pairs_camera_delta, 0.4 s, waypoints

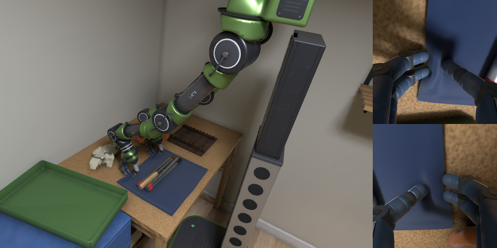R -184 169 1440, -10 85 52, -87 -33 37, 19, tips 0 -18 145, 12 18 146, -12 18 146. L -290 254 1278, -11 85 52, 86 34 -37, 17, tips 0 18 145, 12 -16 147, -12 -14 147. Base. Camera 939, 13 -84 -52

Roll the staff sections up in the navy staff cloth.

R: position x=+5 y=+3 z=-1 rotation rx=+0.1 ry=-0.1 rz=+0.2 grip=-12 thumb thumb_x=+0 thumb_y=+6 thumb_z=+0 index index_x=+0 index_y=-7 index_z=+0 middle middle_x=+0 middle_y=-6 middle_z=+0 | L: position x=+5 y=+3 z=-1 rotation rx=+0.1 ry=-0.1 rz=+0.1 grip=-17 thumb thumb_x=+0 thumb_y=-8 thumb_z=+1 index index_x=+0 index_y=+8 index_z=+0 middle middle_x=+0 middle_y=+9 middle_z=+0 | base forward=+0 left=+0 turn_left=+0.0
